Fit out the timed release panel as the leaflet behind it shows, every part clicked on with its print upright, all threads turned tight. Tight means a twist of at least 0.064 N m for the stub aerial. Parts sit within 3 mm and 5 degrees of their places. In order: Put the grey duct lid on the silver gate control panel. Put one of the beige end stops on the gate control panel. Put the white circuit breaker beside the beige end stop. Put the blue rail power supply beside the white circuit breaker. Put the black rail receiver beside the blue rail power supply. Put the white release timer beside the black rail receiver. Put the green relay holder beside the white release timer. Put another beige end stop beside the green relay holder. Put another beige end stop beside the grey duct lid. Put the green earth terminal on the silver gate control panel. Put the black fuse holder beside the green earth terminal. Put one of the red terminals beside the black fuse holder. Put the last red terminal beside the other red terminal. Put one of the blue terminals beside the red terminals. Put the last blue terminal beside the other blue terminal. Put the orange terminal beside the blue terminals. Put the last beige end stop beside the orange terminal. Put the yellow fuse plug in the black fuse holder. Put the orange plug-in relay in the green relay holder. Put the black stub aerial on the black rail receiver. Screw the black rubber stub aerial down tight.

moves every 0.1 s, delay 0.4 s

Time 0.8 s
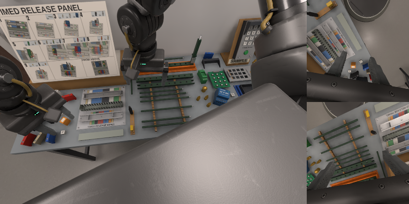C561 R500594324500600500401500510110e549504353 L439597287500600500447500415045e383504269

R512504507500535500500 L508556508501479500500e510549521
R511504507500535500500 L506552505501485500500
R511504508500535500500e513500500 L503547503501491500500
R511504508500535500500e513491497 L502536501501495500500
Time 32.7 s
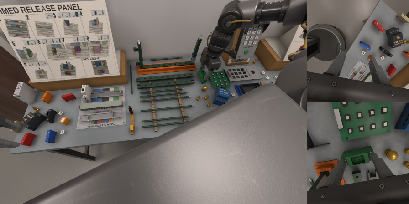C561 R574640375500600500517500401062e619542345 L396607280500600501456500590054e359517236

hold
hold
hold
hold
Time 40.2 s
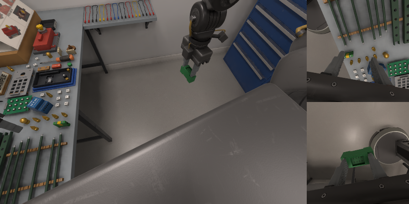C561 R543605349500600501544501410047e599517352 L388605288500600500404500529059e358517239

hold
hold
hold
R499500500 L500501500
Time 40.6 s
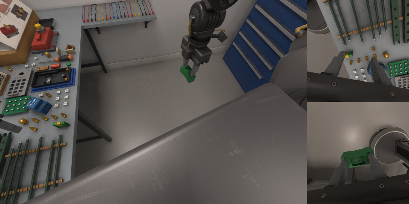C561 R543606349501600500544500410047e600516351 L388606287501600500404501529059e360517237

hold
L500500500
L496503506
L492509514
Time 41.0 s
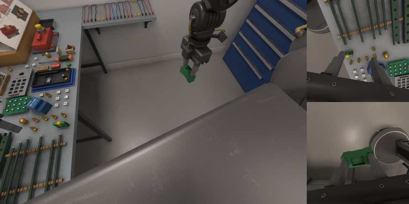C561 R543606349501600500544500410047e600517351 L388606287500600500404500528059e359517237

L486516526
L481522535
L478525540
L476527542501499501500e510515533
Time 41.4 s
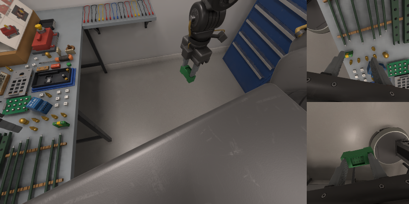C561 R543605349501600500544500410047e599517351 L387606288500600500404500528059e359518238

L475527543e513515535
L476526542e515517536
L479524538
L482520533
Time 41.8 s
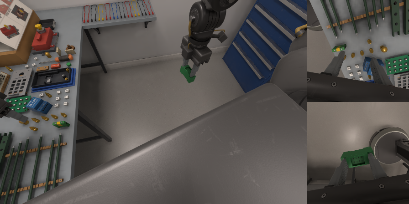C561 R543605349501600500544500410047e600516351 L381614301501600499404501528059e361523248

L486515525
L491510517
L495505509
L498502503500499500500
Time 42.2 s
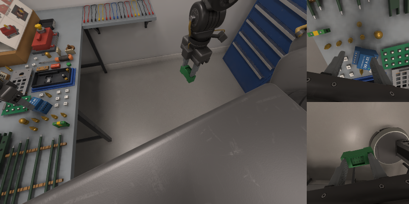C561 R543605349501600500544500410047e600516351 L371625318500600500404500527059e367530262

hold
hold
hold
L500505501
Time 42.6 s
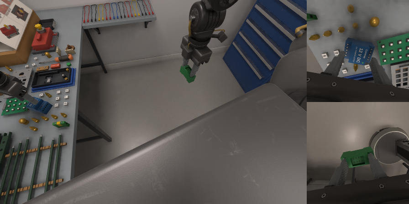C561 R543605349501600500544500410047e600516351 L367630326500600500404500527059e371535270

L500512501
L500517501
L500517500501500501500e498515500
L501513500e499513500
L500508499e500510500
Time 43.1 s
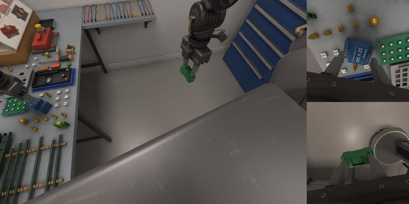C561 R543605349501600500544500410047e600517351 L366630326500600500404500526059e371535270

L500504500e501504501
Le500501500
hold
L500500499500500500472
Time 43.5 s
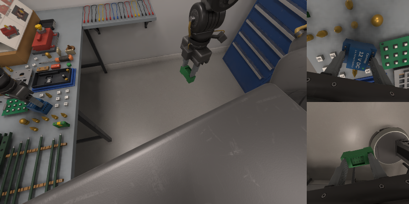C561 R543606349501600500544500410047e600517351 L367638326499600500404499526059e371541271

hold
hold
L500499500
hold
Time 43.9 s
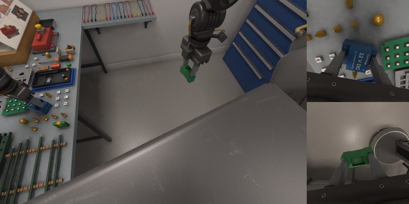C561 R543606349501600500544500410047e600517351 L367638327499600501404499526059e371542271

hold
hold
hold
L500498500
hold
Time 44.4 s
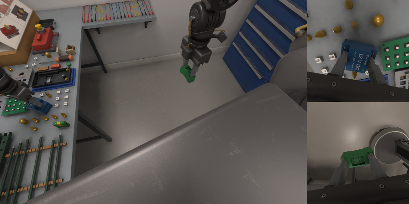C561 R543606349501600500544500410047e600517351 L367638326499600500404499526044e371542271

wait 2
L500490500
L501478500
L505464501500502500500
L512456501500505500500
L526456505500511500500
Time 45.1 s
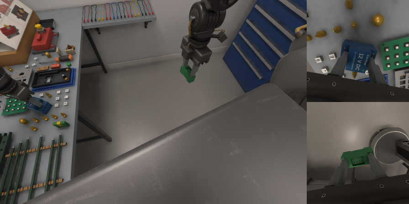C561 R543606349501600500544500410047e600517351 L366638326499600500404499526044e371542271

L539463508500516499500e512472507
L548474510499520499500e517477513
L551481511499522500500e519482515
L554484511500523500500e520486517
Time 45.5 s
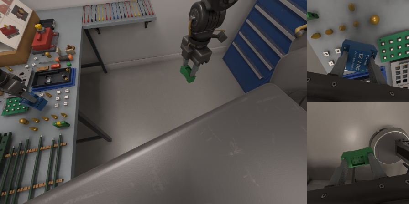C561 R543606349501600500544500410047e600517351 L369625327499600501404499529044e371534269

L554484510500523500500e522485517
L554484510500523500500e525486519
L552485510500523500500e527487519
L547486510500521499500e526488517
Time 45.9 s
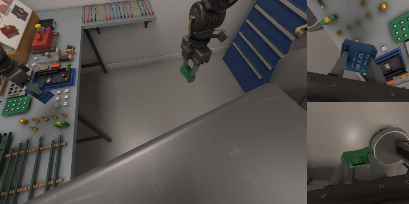C561 R543605349501600500544500410047e600516351 L387613331500600500416500554044e377524273

L541488508500517499500
L530491506500512500500
L519494503500509500500
L509496501
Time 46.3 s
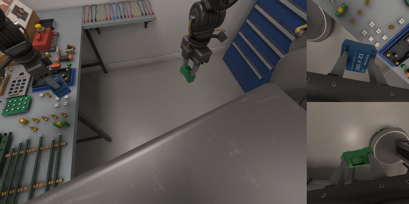C561 R543605349501600500544500410047e600516351 L409607335499600501438499579044e387518281

L503498500
hold
hold
hold
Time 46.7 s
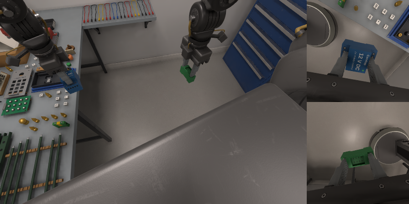C561 R543606349501600500544500410047e599517351 L422603338500600500455500589044e395515286

hold
hold
L500500500
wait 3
B500500502
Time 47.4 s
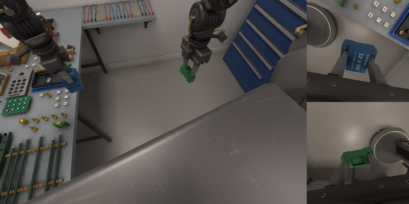C561 R543606349501600500544500410047e600517351 L423603338500600500456500590044e395515286

B500500507
B500500515
B500500523
L498500499 B500500531
R499499500 B500500538
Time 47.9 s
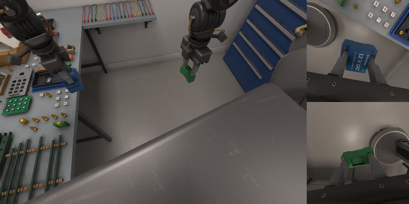C561 R543606349501600500544500410047e600517351 L423603338500600500456500590044e395515286

R499499500 B500500546
L499499499 B500500552
B500500557
R499500499 B500500564
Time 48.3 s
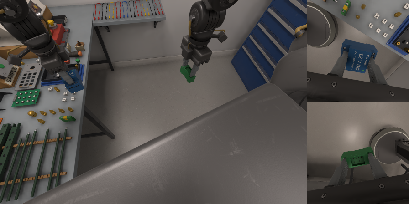C561 R543606349500600500544500410047e601517350 L423603338500600500456500590044e396515288

L500499499 B501500569
B501500573
R499499500 L499499499 B500500576
B500500580
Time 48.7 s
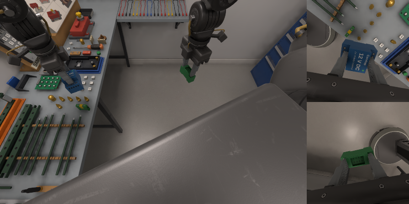C561 R542605349500600500544500410047e602516349 L423603338500600500456500590044e396515289

B501500582
B501500583
B500500584
B500500585
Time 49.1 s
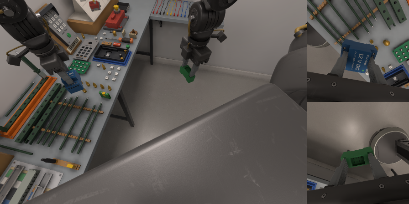C561 R542606349501600500544500410047e603516348 L423603338500600500456500590044e397515289

B501500582
B501500582
B500500579
B500500577
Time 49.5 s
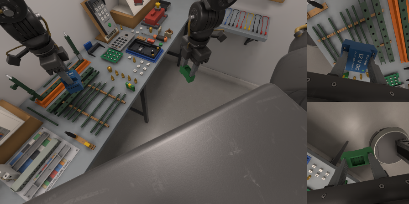C561 R542606349501600500544500410047e603516348 L423603337500600500456500590044e397515289

B501500572
B501500567
R501500500 B500500563
L501499500 B500500558
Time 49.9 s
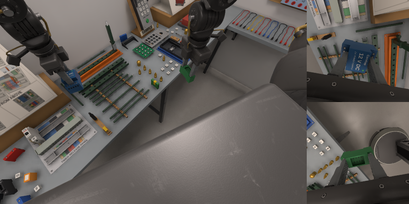C561 R542606349501600500544500410047e603516348 L423603338500600500456500590044e397515289

B500500551
B501499544
L501499500 B501499537
R501500500 B500499530
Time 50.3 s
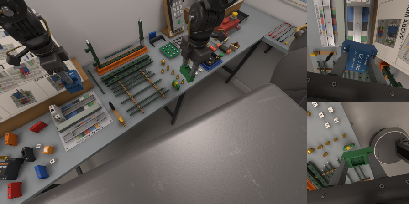C561 R542606349501600500544500410047e602516349 L423603338500600500456500590044e396515288

B500499523
R502499499 L501499500 B500499515
R502499499 L502499500
hold
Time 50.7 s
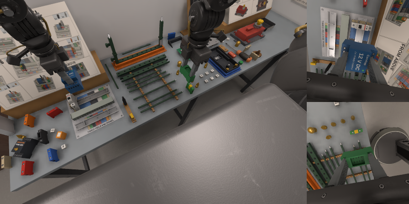C561 R542605349501600500544500410047e601516350 L423603338500600500456500590044e396515287

hold
hold
hold
hold
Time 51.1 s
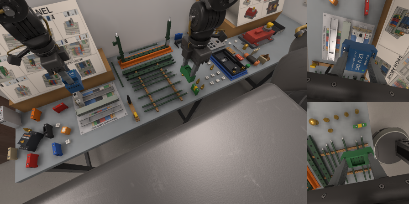C561 R543605349501600500544500410047e600517351 L423603338500600500456500590044e395515286

L499508503 B500500500
L499519506
L499534506
L498545505
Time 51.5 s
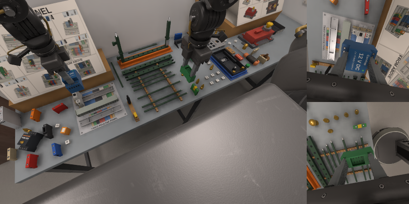C561 R543605349501600500544500410047e600517351 L423603338500600500456500590044e395515286

L499548502
L500542500
L501530499501500500500
L501520499e501512503
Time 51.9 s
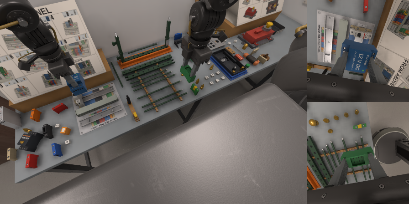C561 R543605349501600500544500410047e600517351 L422614340500600500456500590044e395521288

L500509500
L500503500
hold
hold
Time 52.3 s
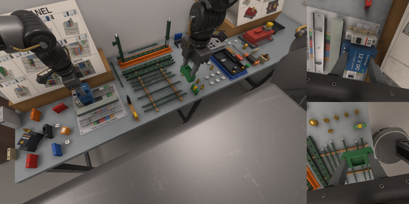C561 R543605349501600500544500410047e600517351 L423630340500600501456499590044e395533292

hold
L498500498
L497503497
L497505498
L499506499
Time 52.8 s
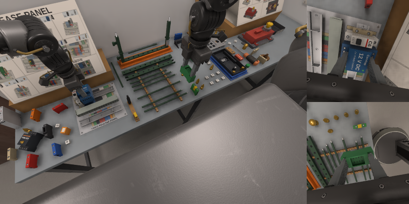C561 R543605349501600500544500410047e600517351 L423632340500600501456499590044e396534292

L500506500
L500506499
L500506499
L500506499
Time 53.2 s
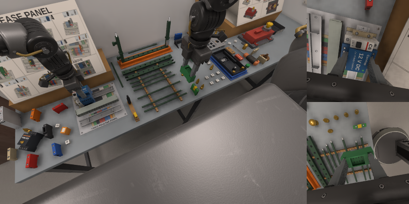C561 R543605349501600500544500410047e600517351 L422633340500600501456499590044e395535292

L500507499
L500508500
hold
hold
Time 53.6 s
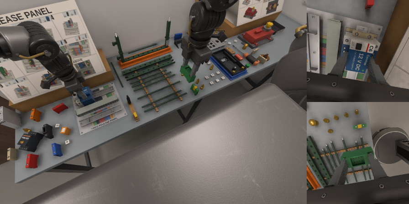C561 R543605349501600500544500410047e600517351 L421635340500600501456499590044e394537292

L499504499
L499501499
L499498499
L499497499
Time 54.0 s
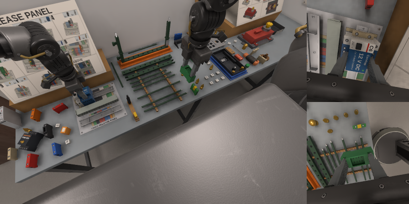C561 R543606349500600500544500410047e599517352 L421635340500600501456499590044e395537293

L500496499
L500497499
hold
hold
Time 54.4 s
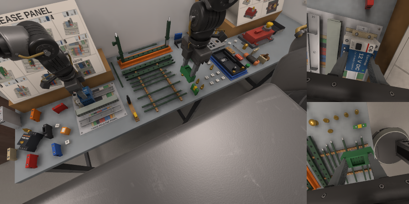C561 R543605349501600500544500410047e600517351 L422635340500600501456499590044e394537292

L499496500
L500493500
L500491500
L501492501500501500500
L501495501
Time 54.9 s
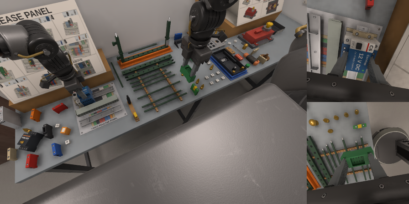C561 R543605349501600500544500410047e600517351 L422634340500600501456499590044e394537292

hold
hold
L501499500500499500500
L502499500
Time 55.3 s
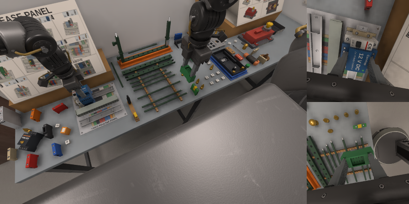C561 R543605349501600500544500410047e600517351 L422632340500600501456499590044e395535292

L501502500
L499505499
L499506499
L499506499
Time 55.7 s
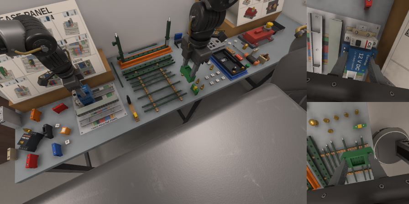C561 R543605349501600500544500410047e600517351 L422631340500600501456499590044e395535292

L499506499
L500507499
L500506500
L500506500
